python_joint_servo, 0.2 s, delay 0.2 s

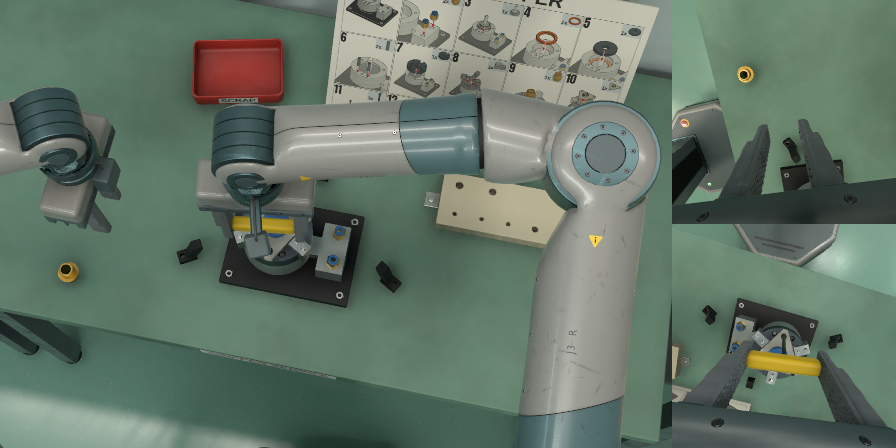R joints 107 6 -96 105 -75 81 -86, 477 85 211, 0 0 -100, -6 100 0, 79. L joints 107 59 -108 124 96 -83 -31, 494 304 159, 0 0 -100, 100 -8 0, 36. Torso joints 679. Base. Camera 119 -40 1328, 32 3 -95, 13 -99 1
right.servo_j([1.862, 0.105, -1.684, 1.835, -1.313, 1.419, -1.508])
right.gripper.move(0.079)
left.servo_j([1.872, 1.022, -1.877, 2.165, 1.669, -1.440, -0.533])
left.gripper.move(0.036)
torso.move(0.679)
base.move(0.000, 0.000, 0.000)

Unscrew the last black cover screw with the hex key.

right.servo_j([1.828, 0.108, -1.629, 1.830, -1.332, 1.480, -2.096])
right.gripper.move(0.069)
left.servo_j([1.873, 1.022, -1.877, 2.166, 1.669, -1.441, -0.532])
